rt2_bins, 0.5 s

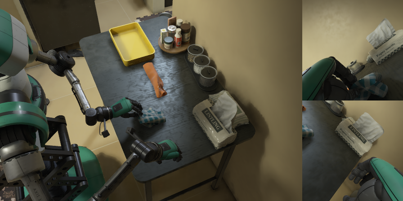R 491 -323 127, 1 -1 -100, 97 26 0, 35, tips 15 22 124, 21 71 126, 4 71 125, -12 71 121, -28 74 109. L 483 -48 71, 69 2 -73, -73 -1 -69, 0, tips 14 -36 124, 22 -51 126, 4 -52 126, -13 -47 121, -27 -49 109. Base. Camera 278 -775 1127, 21 58 -79, 93 -37 -2

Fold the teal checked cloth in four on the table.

0 128 128 128 128 128 128 164 128 128 128 128 128 128 128 128 128 128 128 128 128 128 128 107 128 104 128 136 127 255 128 128 128 128 128 128 128 128 128 128 128 128 128 128 128 128 128 128
